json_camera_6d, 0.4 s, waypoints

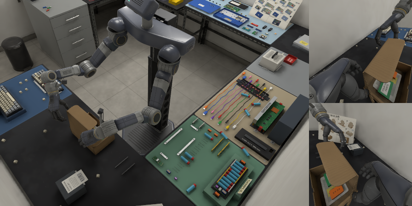R -519 68 1397, 39 63 67, -15 76 -63, 55, tips 14 11 124, 21 82 125, 4 82 125, -12 82 122, -27 84 109. L -348 187 1299, -11 29 95, 97 -20 17, 55, tips 15 -11 125, 21 -81 125, 4 -82 125, -12 -82 121, -27 -84 109. Base. Camera 2075, 3 -66 -75
{"right": {"position": [-0.519, 0.068, 1.397], "rotation": [0.908, -0.145, -0.394, -0.152, 0.762, -0.630], "gripper": 0.055, "thumb": [0.014, 0.011, 0.124], "index": [0.021, 0.082, 0.125], "middle": [0.004, 0.082, 0.125], "ring": [-0.012, 0.082, 0.122], "little": [-0.027, 0.084, 0.109]}, "left": {"position": [-0.348, 0.187, 1.299], "rotation": [-0.238, -0.936, 0.259, 0.966, -0.199, 0.168], "gripper": 0.055, "thumb": [0.015, -0.011, 0.125], "index": [0.021, -0.081, 0.125], "middle": [0.004, -0.082, 0.125], "ring": [-0.012, -0.082, 0.121], "little": [-0.027, -0.084, 0.109]}, "base": [0.000, 0.000, 0.000]}

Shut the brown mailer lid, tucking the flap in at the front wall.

{"right": {"position": [-0.487, 0.076, 1.407], "rotation": [0.945, -0.136, -0.298, -0.122, 0.698, -0.705], "gripper": 0.054, "thumb": [0.015, 0.012, 0.124], "index": [0.021, 0.082, 0.125], "middle": [0.004, 0.082, 0.125], "ring": [-0.012, 0.082, 0.122], "little": [-0.027, 0.085, 0.109]}, "left": {"position": [-0.352, 0.170, 1.331], "rotation": [-0.185, -0.920, 0.346, 0.970, -0.114, 0.215], "gripper": 0.053, "thumb": [0.015, -0.013, 0.124], "index": [0.021, -0.081, 0.125], "middle": [0.004, -0.081, 0.125], "ring": [-0.012, -0.083, 0.121], "little": [-0.027, -0.084, 0.109]}, "base": [0.000, 0.000, 0.000]}
